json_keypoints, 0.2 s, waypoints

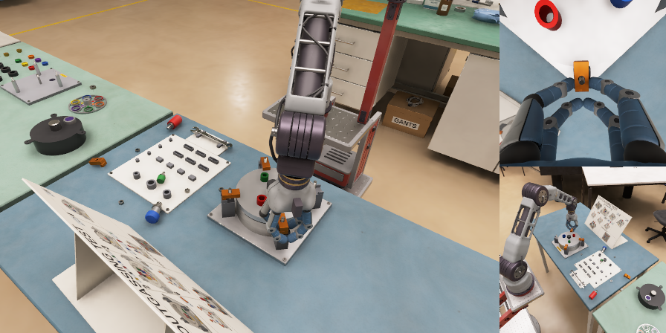R 842 262 86, 0 -1 -100, -71 70 -1, 18, tips 18 -18 146, 18 16 146, -18 7 146, -18 -7 146. Base. Camera 1277 475 665, -62 -45 -64, -60 80 2
{"arm": {"points": [842.1, 263.0, 205.7, 855.5, 248.2, 85.9, 828.5, 275.0, 85.6], "thumb": [18.3, -17.9, 146.4], "index": [18.4, 16.1, 146.2], "middle": [-18.4, 7.1, 145.7], "ring": [-18.4, -7.3, 145.8]}, "base": [0.0, 0.0, 0.000]}

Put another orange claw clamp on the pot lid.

{"arm": {"points": [842.1, 263.0, 205.5, 855.9, 247.8, 85.7, 828.2, 275.3, 85.4], "thumb": [18.3, -18.9, 146.0], "index": [18.4, 17.5, 145.7], "middle": [-18.4, 8.7, 145.7], "ring": [-18.4, -8.9, 145.8]}, "base": [0.0, 0.2, 0.000]}
